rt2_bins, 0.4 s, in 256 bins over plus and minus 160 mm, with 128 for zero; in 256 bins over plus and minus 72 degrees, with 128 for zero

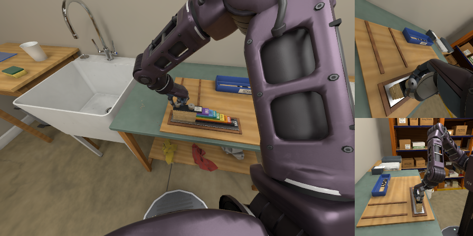R 466 -77 959, -1 0 -100, 22 -97 0, 19, tips 13 23 104, 20 55 105, 6 54 105, -8 35 48, -18 35 43. Base. Camera 126 -14 1304, 61 -11 -79, -18 -98 0

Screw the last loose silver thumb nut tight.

0 128 128 128 128 128 139 189 127 115 131 129 134 129 129 135 130 128 128 128 128 128 128 128 128 128
